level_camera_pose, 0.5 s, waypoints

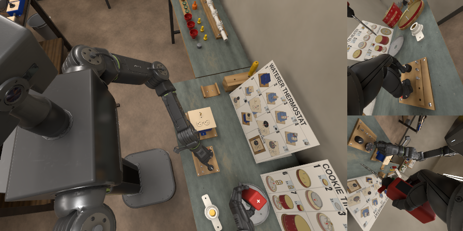R 213 663 -3, 66 26 71, -73 0 68, 36, tips 19 10 104, 17 59 106, 2 57 106, -10 55 102, -24 83 88. L 87 893 152, 9 99 7, -66 1 75, 10, tips 14 -24 91, 14 -56 91, 5 -37 62, -9 -34 56, -18 -33 50. Base. Camera 953, -5 92 40, 100 6 0
R553666249566526571427500568036t500500500i500500500m500500500r500500500l500500500 L522723288509599507434501575010t500500500i500500500m500500500r500500500l500500500 B500500500

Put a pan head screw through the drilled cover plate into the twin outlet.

R553665250566526571427500568021t496528493i500486496m501491497r500497499 L521734286509599508433500575010t500501500
